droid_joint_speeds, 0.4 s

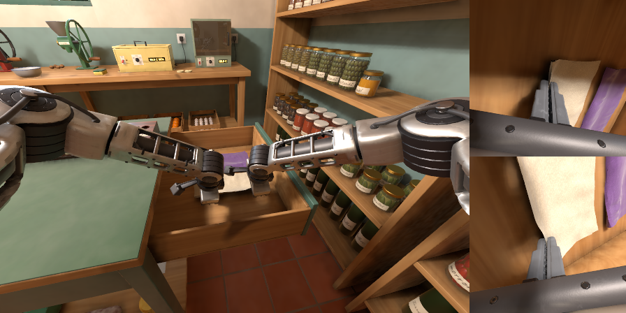R joints 96 11 -123 81 72 -52 -21, 564 -44 672, 44 0 -90, 88 21 43, 2. L joints 98 18 -124 93 68 -65 10, 522 119 672, 40 20 -89, 87 22 44, 2. Torso joints 223. Base. Head 3 36. Camera 128 4 1113, 81 4 -58, 5 -100 0

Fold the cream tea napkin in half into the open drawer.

[-0.01, 0.02, 0.00, 0.04, -0.01, 0.00, 0.02, 1.00, -0.02, -0.01, -0.01, 0.01, -0.01, 0.00, 0.02, 1.00, 0.000, 0.000, 0.000, 0.000, 0.00, 0.00]
